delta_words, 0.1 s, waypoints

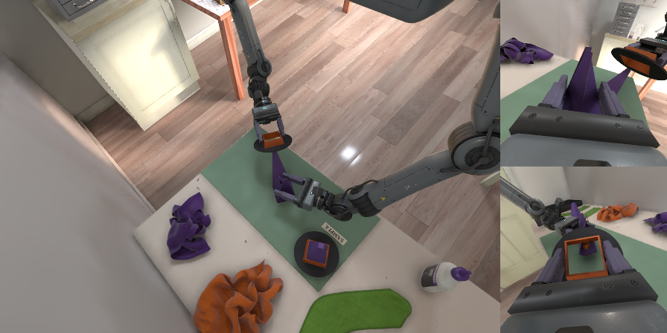R -8 764 533, 20 18 -96, -98 0 -20, 71. L 19 812 364, -88 10 46, 46 0 89, 59. Base. Camera 892, -10 87 48, 99 11 0

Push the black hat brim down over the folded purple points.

R right 1 down 13 near 15 tipaway 0 close 4 L right 2 down 2 tipright 1 close 1 B500499500
